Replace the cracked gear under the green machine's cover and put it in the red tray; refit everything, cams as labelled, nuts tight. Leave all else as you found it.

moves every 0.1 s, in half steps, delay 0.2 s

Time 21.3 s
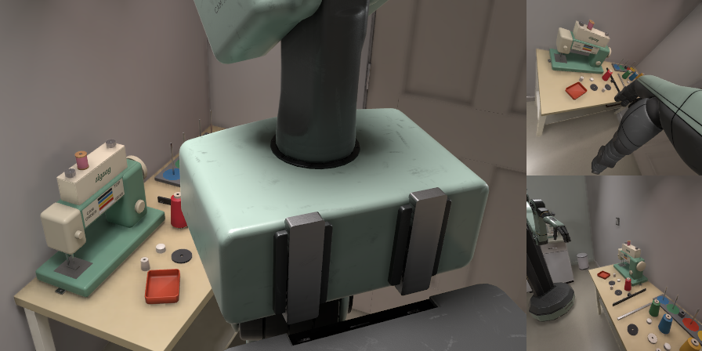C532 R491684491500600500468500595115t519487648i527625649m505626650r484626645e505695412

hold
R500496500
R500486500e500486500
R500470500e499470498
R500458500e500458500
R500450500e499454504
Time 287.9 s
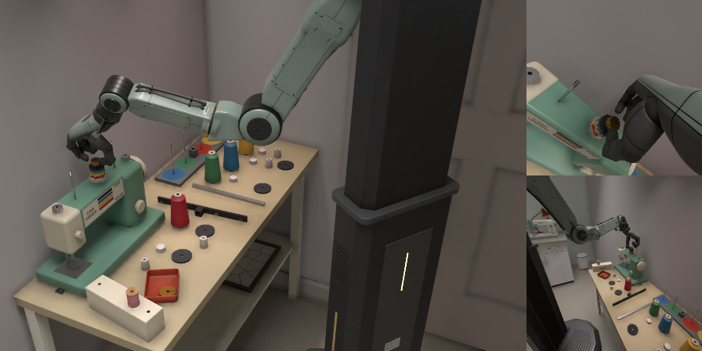C532 R389710591508598516409500542020t521528630i523582630m508552590r486548580e499664564

R507498488t500504498
R527498486t499502499
R539500484t498499500
R535500492t498498501
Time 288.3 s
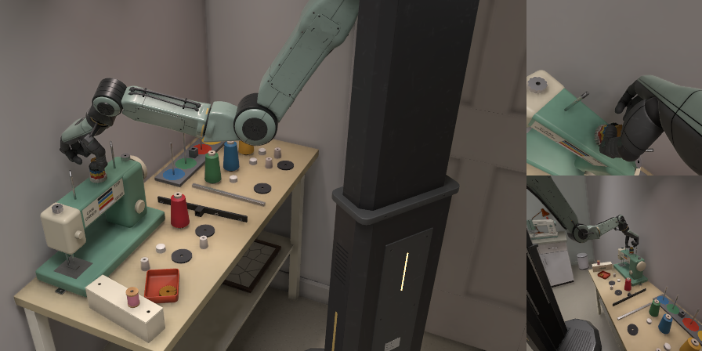C532 R387709588507598516409500542016t525532628i523582630m508552590r486548580e497663563

R524500503
R511502517
R508502527i500496499
R513502530
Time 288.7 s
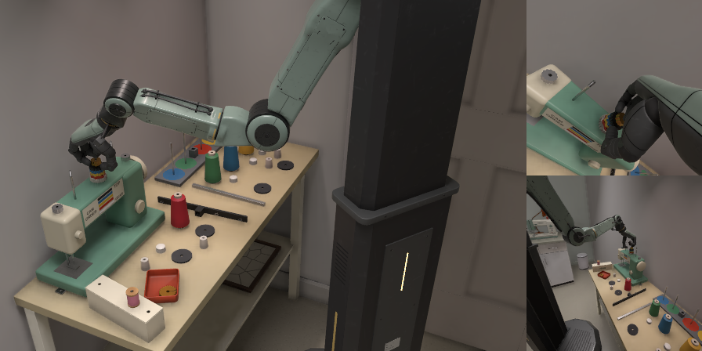C532 R393709585507598516409499542019t523531628i523585631m508552590r486548580e503666562

R518502526i500494499
R522502518
R522502510i501493499
R509502510i501492498
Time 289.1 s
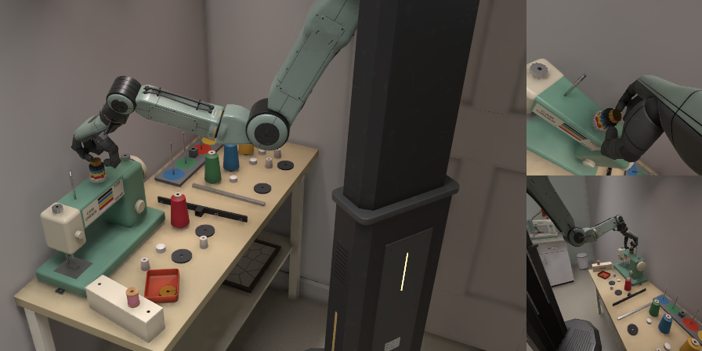C532 R394709591507598516409500542020t522530629i522586631m508552590r486548580e504666564

R494500514
R476500518
R463500515
R464500506i500503501
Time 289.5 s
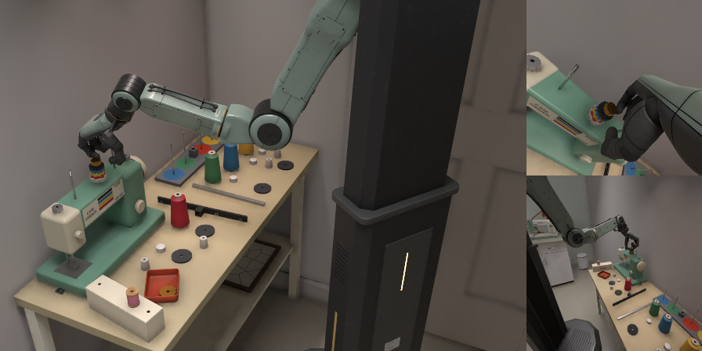C532 R396709593507598516410500543017t522530629i523581630m508552590r486548580e505667565

R475498495i499504501
R492498486
R496498478
R491500476t504502499
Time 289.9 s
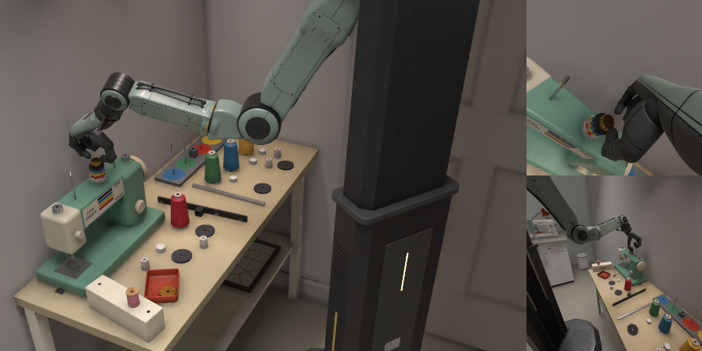C532 R389710595508598516409501542018t520529629i523580630m508552590r486548580e499664566

R485500477
R478498482t505503498
R475498485
R485498486t502505497
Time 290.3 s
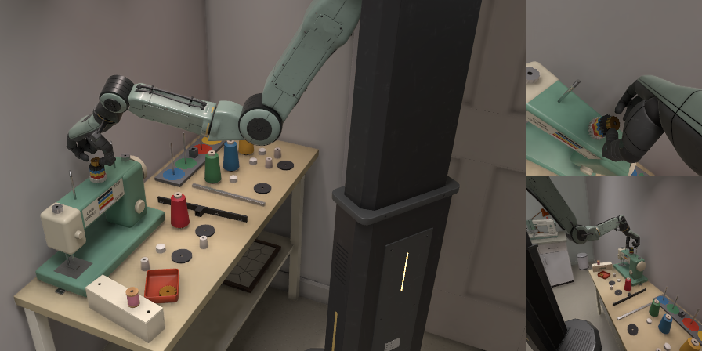C532 R389710591507598516409500542020t521528630i523582630m508552590r486548580e499664564

R504498486t500504498
R529498485t498501500
R539500484t498499501
R526500488t498498501
